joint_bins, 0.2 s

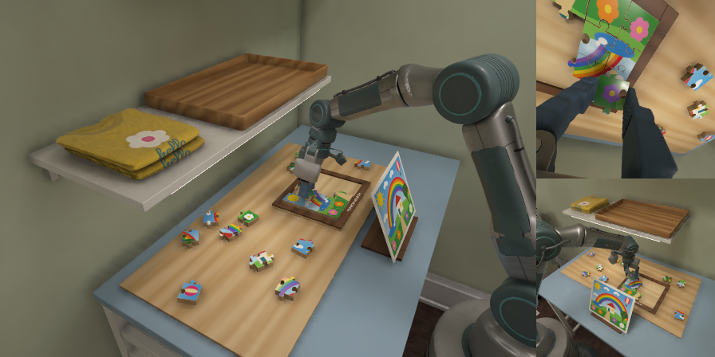R joints 9 28 93 14 55 -40, 620 -37 84, 11 19 -98, -41 90 13, 44. Torso joints 18. Base. Camera 75 653 694, 60 -59 -54, -71 -71 -1

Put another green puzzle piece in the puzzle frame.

139 133 120 128 141 181 98 128 128 128 128
